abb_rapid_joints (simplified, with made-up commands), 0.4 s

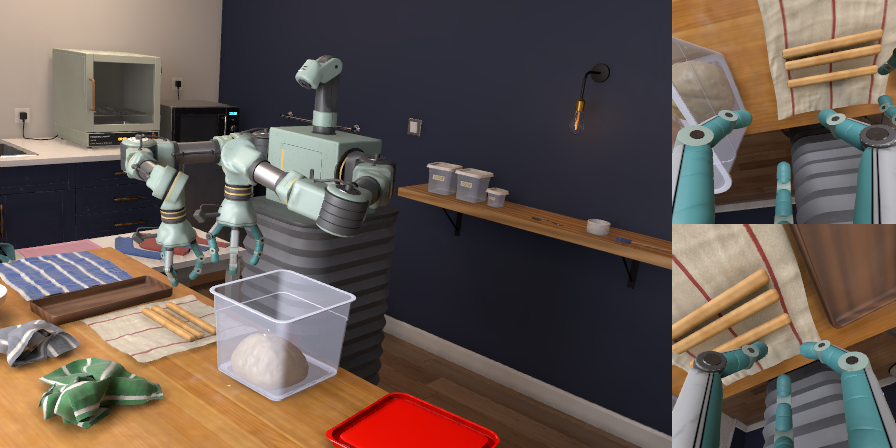R joints 87 23 -94 104 -119 106 15, 430 -60 990, -14 0 -99, -83 -54 12, 43, tips 0 -30 146, 26 15 147, -25 15 147. L joints 88 36 -76 120 -130 127 -31, 416 138 1082, 0 0 -100, 34 -94 0, 83, tips 0 51 147, 42 -24 147, -42 -24 147. Torso joints 440. Base. Camera 1334 1316 1579, -70 -67 -25, -70 71 9
T_ROB_R: MoveAbsJ [87.4,22.7,-93.6,104.2,-119.2,106.0,15.1], v10, fine, tool0;
T_ROB_R: g_MoveTo 42.9;
T_ROB_R: Set_thumb [0.0,-29.5,146.4];
T_ROB_R: Set_index [25.5,14.8,146.6];
T_ROB_R: Set_middle [-25.3,14.7,146.7];
T_ROB_L: MoveAbsJ [88.0,35.5,-76.1,119.8,-130.5,127.4,-30.9], v10, fine, tool0;
T_ROB_L: g_MoveTo 82.8;
T_ROB_L: Set_thumb [0.0,51.4,146.5];
T_ROB_L: Set_index [41.8,-24.5,146.5];
T_ROB_L: Set_middle [-41.7,-24.4,146.5];
Set_torso [439.7];
Set_base [0.0,0.0,0.0];

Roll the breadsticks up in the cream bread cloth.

T_ROB_R: MoveAbsJ [87.2,25.2,-95.3,113.6,-122.3,103.1,12.5], v100, fine, tool0;
T_ROB_R: g_MoveTo 45.1;
T_ROB_R: Set_thumb [0.0,-29.9,146.4];
T_ROB_R: Set_index [26.8,15.3,146.6];
T_ROB_R: Set_middle [-26.5,15.7,146.7];
T_ROB_L: MoveAbsJ [81.5,35.6,-77.1,124.5,-135.2,125.1,-21.6], v150, fine, tool0;
T_ROB_L: g_MoveTo 70.5;
T_ROB_L: Set_thumb [0.0,43.6,146.5];
T_ROB_L: Set_index [37.4,-21.4,146.5];
T_ROB_L: Set_middle [-36.4,-21.4,146.5];
Set_base [-0.1,-0.1,0.0];
